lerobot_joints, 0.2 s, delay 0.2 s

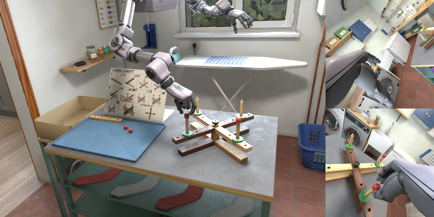R joints 4 36 81 54 -49 -26, 499 -478 208, 7 5 -100, 97 24 8, 27, tips 14 26 125, 22 68 125, 5 68 125, -11 40 66, -27 38 59. L joints -32 61 139 13 -36 27, 419 317 436, 42 2 -91, -80 47 -36, 96, tips 15 12 123, 26 -105 124, 5 -106 125, -16 -106 122, -40 -102 103. Torso joints 730. Base. Camera 1069 -1347 691, -57 71 -41, 80 60 -7
{"right_j1.pos": 4.1, "right_j2.pos": 35.6, "right_j3.pos": 81.0, "right_j4.pos": 54.3, "right_j5.pos": -48.8, "right_j6.pos": -25.8, "right_grip.pos": 28, "right_thumb_x.pos": 14.4, "right_thumb_y.pos": 25.8, "right_thumb_z.pos": 124.6, "right_index_x.pos": 22.3, "right_index_y.pos": 67.7, "right_index_z.pos": 125.0, "right_middle_x.pos": 5.0, "right_middle_y.pos": 67.9, "right_middle_z.pos": 125.3, "right_ring_x.pos": -11.3, "right_ring_y.pos": 40.3, "right_ring_z.pos": 65.7, "right_little_x.pos": -27.0, "right_little_y.pos": 37.6, "right_little_z.pos": 59.3, "left_j1.pos": -31.8, "left_j2.pos": 60.9, "left_j3.pos": 138.7, "left_j4.pos": 12.6, "left_j5.pos": -35.6, "left_j6.pos": 27.5, "left_grip.pos": 100, "left_thumb_x.pos": 15.0, "left_thumb_y.pos": 12.0, "left_thumb_z.pos": 123.1, "left_index_x.pos": 25.9, "left_index_y.pos": -105.4, "left_index_z.pos": 124.4, "left_middle_x.pos": 5.0, "left_middle_y.pos": -106.2, "left_middle_z.pos": 125.3, "left_ring_x.pos": -16.1, "left_ring_y.pos": -106.3, "left_ring_z.pos": 121.7, "left_little_x.pos": -39.7, "left_little_y.pos": -102.0, "left_little_z.pos": 103.2, "t1.pos": 729.7, "forward.pos": 0.0, "left.pos": 0.0, "turn_left.pos": 0.0}

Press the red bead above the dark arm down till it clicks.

{"right_j1.pos": 0.8, "right_j2.pos": 39.3, "right_j3.pos": 82.0, "right_j4.pos": 66.5, "right_j5.pos": -41.8, "right_j6.pos": -30.0, "right_grip.pos": 28, "right_thumb_x.pos": 14.6, "right_thumb_y.pos": 26.0, "right_thumb_z.pos": 123.7, "right_index_x.pos": 21.9, "right_index_y.pos": 67.0, "right_index_z.pos": 125.0, "right_middle_x.pos": 5.0, "right_middle_y.pos": 67.1, "right_middle_z.pos": 125.3, "right_ring_x.pos": -11.5, "right_ring_y.pos": 40.3, "right_ring_z.pos": 65.9, "right_little_x.pos": -27.3, "right_little_y.pos": 37.5, "right_little_z.pos": 58.8, "left_j1.pos": -31.8, "left_j2.pos": 60.9, "left_j3.pos": 138.7, "left_j4.pos": 12.6, "left_j5.pos": -35.6, "left_j6.pos": 27.5, "left_grip.pos": 100, "left_thumb_x.pos": 15.0, "left_thumb_y.pos": 11.9, "left_thumb_z.pos": 123.1, "left_index_x.pos": 25.9, "left_index_y.pos": -105.4, "left_index_z.pos": 124.4, "left_middle_x.pos": 5.0, "left_middle_y.pos": -106.2, "left_middle_z.pos": 125.3, "left_ring_x.pos": -16.1, "left_ring_y.pos": -106.3, "left_ring_z.pos": 121.7, "left_little_x.pos": -39.7, "left_little_y.pos": -102.0, "left_little_z.pos": 103.2, "t1.pos": 729.7, "forward.pos": 0.1, "left.pos": 0.0, "turn_left.pos": 0.0}
